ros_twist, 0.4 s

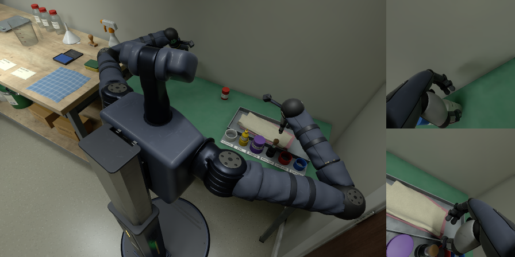R 508 -264 150, 0 0 -100, 100 -8 0, 32, tips 15 23 124, 24 70 125, 7 71 125, -10 40 66, -22 39 60. L 623 396 136, 0 0 -100, -97 -25 0, 40, tips 15 -19 124, 23 -75 126, 6 -74 126, -10 -40 66, -21 -39 59. Base. Camera -247 -343 867, 53 39 -75, 62 -78 3

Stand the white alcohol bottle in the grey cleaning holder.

right_twist: {linear: {x: 0.001, y: 0.000, z: -0.001}, angular: {x: 0.00, y: 0.00, z: 0.00}}
right_gripper: {position: 0.032}
right_thumb: {thumb_x: 0.000, thumb_y: 0.000, thumb_z: 0.000}
right_index: {index_x: 0.000, index_y: 0.000, index_z: 0.000}
right_middle: {middle_x: 0.000, middle_y: 0.000, middle_z: 0.000}
right_ring: {ring_x: 0.000, ring_y: 0.000, ring_z: 0.000}
right_little: {little_x: 0.000, little_y: 0.000, little_z: 0.000}
left_twist: {linear: {x: 0.012, y: 0.150, z: 0.016}, angular: {x: -0.01, y: 0.01, z: 0.10}}
left_gripper: {position: 0.040}
left_thumb: {thumb_x: 0.000, thumb_y: 0.000, thumb_z: 0.000}
left_index: {index_x: 0.000, index_y: 0.000, index_z: 0.000}
left_middle: {middle_x: 0.000, middle_y: 0.000, middle_z: 0.000}
left_ring: {ring_x: 0.000, ring_y: 0.000, ring_z: 0.000}
left_little: {little_x: 0.000, little_y: 0.000, little_z: 0.000}
cmd_vel: {linear: {x: 0.000, y: 0.000}, angular: {z: 0.000}}
